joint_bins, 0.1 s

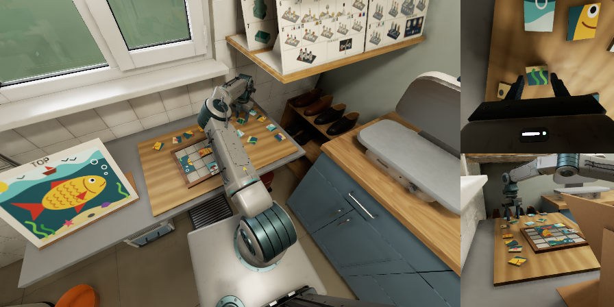R joints -8 75 -66 61 65 77 10, 694 -208 883, 0 0 -100, -84 -55 0, 55. Torso joints 533. Camera -6 124 1537, 57 -21 -79, -35 -94 0

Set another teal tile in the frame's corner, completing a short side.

128 129 129 128 128 127 128 127 128
